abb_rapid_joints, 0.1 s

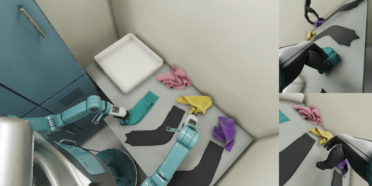R joints 27 12 3 102 12 -86 0, 541 -298 903, 0 0 -100, 100 0 0, 60, tips 15 9 124, 21 84 125, 4 84 125. L joints 15 14 -33 113 30 -72 -16, 397 32 834, 4 -6 -100, -57 82 -8, 5, tips 15 -34 125, 22 -54 126, 4 -55 126. Torso joints 334. Base. Camera 266 -257 1744, 31 30 -90, 57 -82 -7
T_ROB_R: MoveAbsJ [26.8,12.0,3.0,102.3,12.4,-86.4,-0.3], vmax, fine, tool0;
T_ROB_R: g_MoveTo 59.6;
T_ROB_R: Set_thumb [15.3,9.5,124.1];
T_ROB_R: Set_index [21.1,84.1,125.4];
T_ROB_R: Set_middle [3.9,84.0,125.0];
T_ROB_L: MoveAbsJ [14.9,14.4,-33.1,112.6,29.7,-71.6,-16.1], vmax, fine, tool0;
T_ROB_L: g_MoveTo 5.1;
T_ROB_L: Set_thumb [14.6,-34.4,124.8];
T_ROB_L: Set_index [21.8,-53.7,125.9];
T_ROB_L: Set_middle [4.3,-55.2,125.9];
Set_torso [334.1];
Set_base [0.0,0.0,0.0];

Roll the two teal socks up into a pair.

T_ROB_R: MoveAbsJ [26.9,12.1,3.0,102.5,12.4,-86.7,-0.3], vmax, fine, tool0;
T_ROB_R: g_MoveTo 59.5;
T_ROB_R: Set_thumb [15.2,9.8,124.1];
T_ROB_R: Set_index [21.1,84.4,125.4];
T_ROB_R: Set_middle [3.9,84.6,124.8];
T_ROB_L: MoveAbsJ [19.1,12.7,-35.6,112.0,26.5,-78.9,-10.4], vmax, fine, tool0;
T_ROB_L: g_MoveTo 0.0;
T_ROB_L: Set_thumb [18.6,-65.4,110.8];
T_ROB_L: Set_index [19.5,-33.5,116.3];
T_ROB_L: Set_middle [4.8,-44.6,120.8];
Set_torso [332.7];
